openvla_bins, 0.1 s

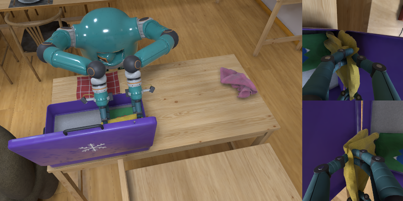R -192 98 997, 9 93 35, -18 -33 93, 3, tips 0 -14 145, 12 5 146, -12 5 146. L -54 73 1016, 10 94 34, 18 32 -93, 0, tips 0 5 144, 12 -6 148, -12 -14 143. Base. Camera 1097, 1 -61 -79

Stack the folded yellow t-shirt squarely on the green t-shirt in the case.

127 127 134 132 128 129 0 128 128 128 128 128 128 128 128 128 127 128 133 132 128 128 0 128 128 128 128 128 128 128 128 128 128 128 128
